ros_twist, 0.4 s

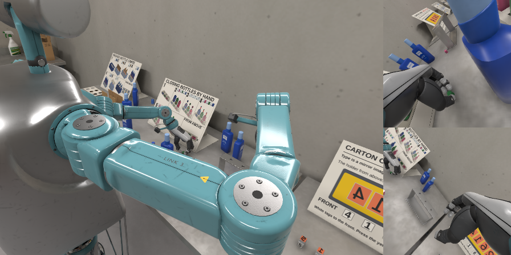R 462 -373 308, 1 0 -100, 96 27 1, 48, tips 15 16 125, 22 78 126, 4 78 125. L 566 76 18, 0 -1 -100, -51 86 -1, 13, tips 16 -36 122, 21 -63 124, 4 -65 124. Base. Camera -94 -613 708, 62 60 -50, 71 -70 5

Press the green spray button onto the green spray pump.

right_twist: {linear: {x: 0.000, y: 0.000, z: 0.000}, angular: {x: 0.00, y: 0.00, z: 0.00}}
right_gripper: {position: 0.047}
right_thumb: {thumb_x: 0.000, thumb_y: 0.000, thumb_z: 0.000}
right_index: {index_x: 0.000, index_y: 0.000, index_z: 0.000}
right_middle: {middle_x: 0.000, middle_y: 0.000, middle_z: 0.000}
left_twist: {linear: {x: 0.000, y: 0.001, z: -0.001}, angular: {x: 0.00, y: 0.00, z: 0.00}}
left_gripper: {position: 0.025}
left_thumb: {thumb_x: -0.001, thumb_y: 0.003, thumb_z: 0.001}
left_index: {index_x: 0.000, index_y: 0.000, index_z: 0.000}
left_middle: {middle_x: 0.000, middle_y: 0.003, middle_z: 0.000}
cmd_vel: {linear: {x: 0.000, y: 0.000}, angular: {z: 0.000}}
